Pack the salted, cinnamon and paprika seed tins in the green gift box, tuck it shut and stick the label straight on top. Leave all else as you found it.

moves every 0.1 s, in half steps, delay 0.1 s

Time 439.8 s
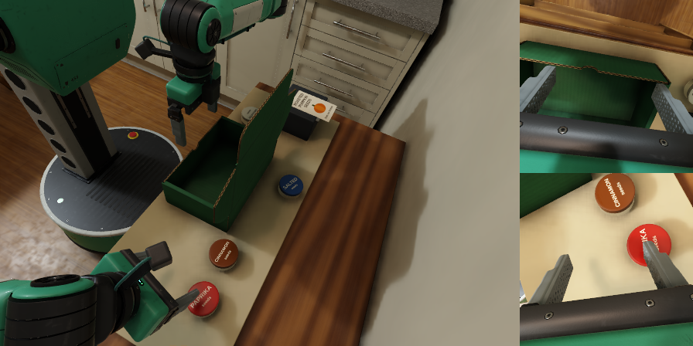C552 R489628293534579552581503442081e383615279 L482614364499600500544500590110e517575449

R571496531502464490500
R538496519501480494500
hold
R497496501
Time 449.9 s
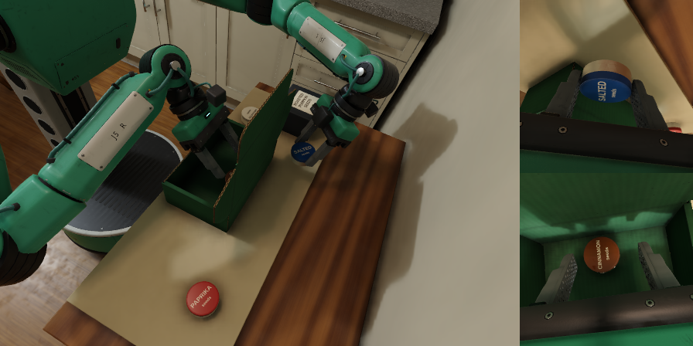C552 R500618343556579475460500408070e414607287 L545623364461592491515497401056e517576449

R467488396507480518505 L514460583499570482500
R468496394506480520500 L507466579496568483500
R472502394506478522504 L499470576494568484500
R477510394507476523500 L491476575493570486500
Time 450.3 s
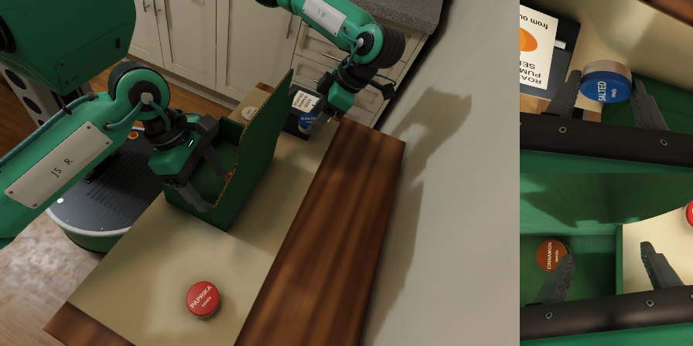C552 R493616317544589488477499403079e395603278 L547615383475597508458497409056e520569463

R482518396506476522500 L485478570491570485500
R487526396504484515500 L477482562492568488500
R490532398501492507500e464498493 L473484556493568490500
R494530410e472498494 L467486546494570493500e502482551
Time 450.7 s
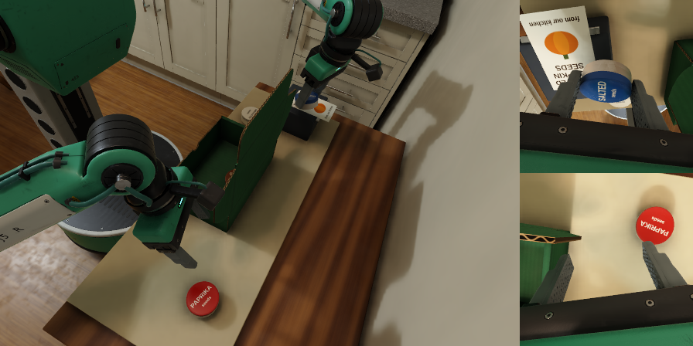C552 R491621297535594497489501401079e385602276 L544611395489599511422498438056e522566479

R496522430e482500496 L462488536498570495500e496464540
R498512460 L458490527501572494500e494468528
L454492521502572495500
L454494515505570498500
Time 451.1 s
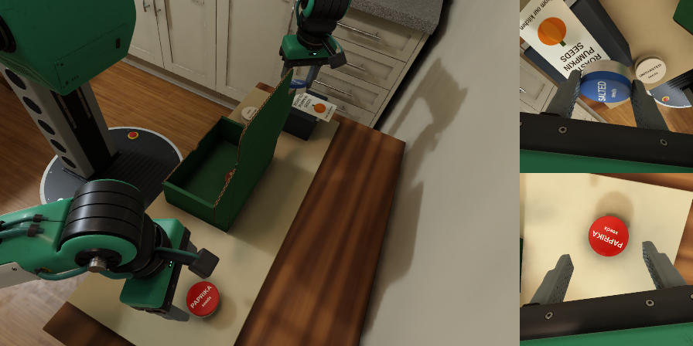C552 R490626284534594497490500401079e382601275 L535609402500599513401502486056e521561488

L453494508508570497500
L452494499508568497500e495476491
L450496494510570498500e490460487
L451498487511570496500
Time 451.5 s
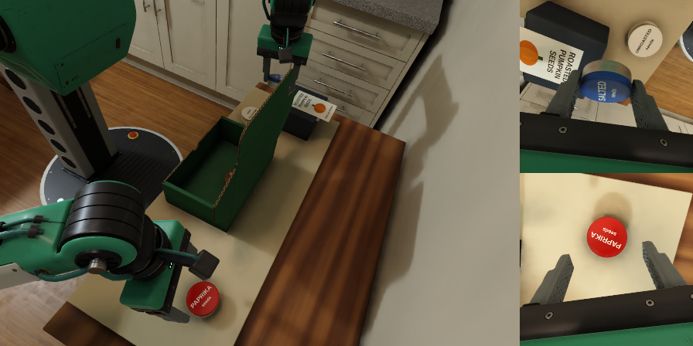C552 R490626284534594496489500401079e382601275 L525608403510598516408504538056e520555487

L452502481509570495500
L456504472508570492500
L459506464508570492500
L461508455507570490500
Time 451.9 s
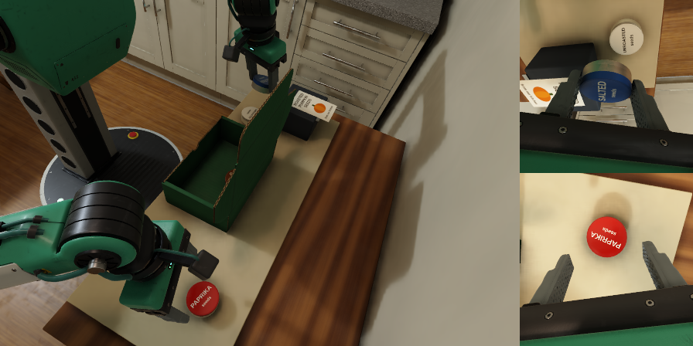C552 R490626284534594496489500401079e382601275 L515609397523596513440503580056e520554480

L463512445505568489500
L466514433504568486500e494498445
L470516424502568486500e491498441
L471518415501570483500
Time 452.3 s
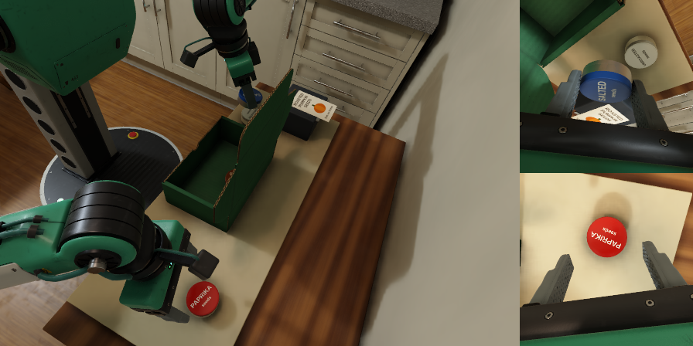C552 R490626284534594496489500401079e382601275 L508612384536593502488503599056e518553469

L474520414500568485500
L474518419500562485500
L478516431499552487500
L486510461499532493500
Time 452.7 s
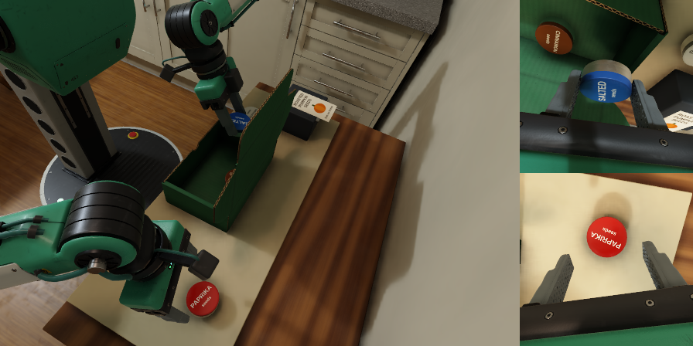C552 R490626284534594496489500401079e382601275 L502617366543589483535501594056e516555458

L494502489
hold
hold
hold
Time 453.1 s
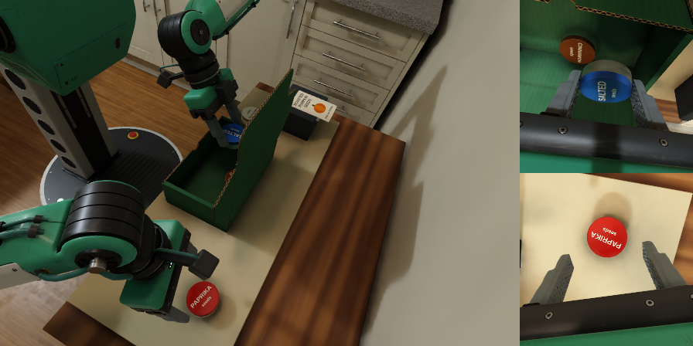C552 R490626284534594496489500401079e382601275 L501618362543588479544500590056e516556458

hold
L501498503
hold
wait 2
R508520501 L494530504501502498500
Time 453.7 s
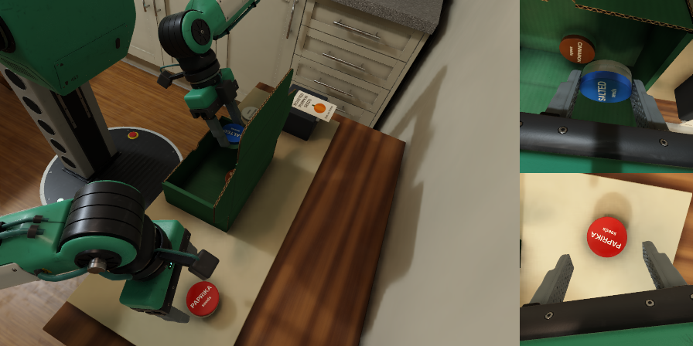C552 R490626284534594496489500401079e382601275 L501618362543588479544501590056e516556458

R517542501 L489564504
R520548500 L491580500
R518540499500500500500 L496576500
R514536502 L497560503
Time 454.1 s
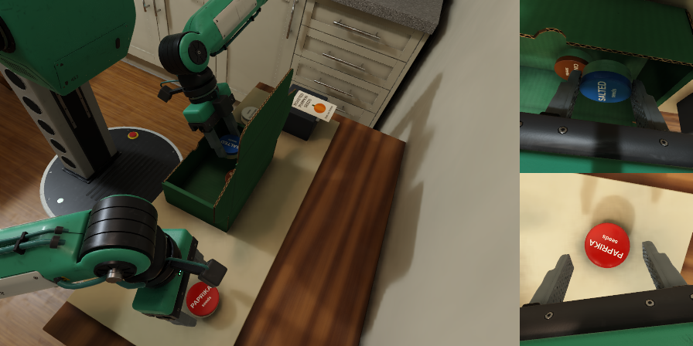C552 R494634283534594496489500401079e385605277 L500631362543588479545500589056e517564455

R510532502 L498540504
R506516501 L498518504
R502504501 L499504502
L499498502
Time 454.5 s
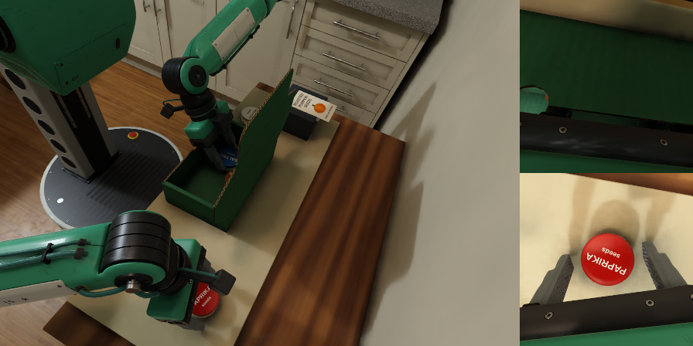C552 R496640283534594497489500401079e386607277 L500639362543588479545500589056e518567454

R498498504500500500474 L499498502500500500511
hold
R499498502
hold
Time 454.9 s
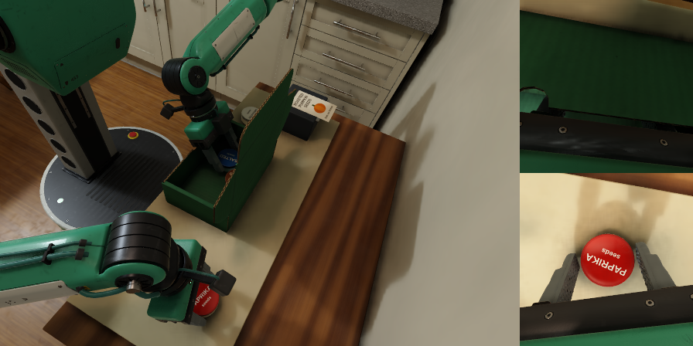C552 R496640284534594497489500401056e386607277 L500639362543588479545500589067e518567454

hold
hold
R496464509 L499460502
R493430521500504500500 L500422504499500502500
R481422553500510500500 L507402518496492509500
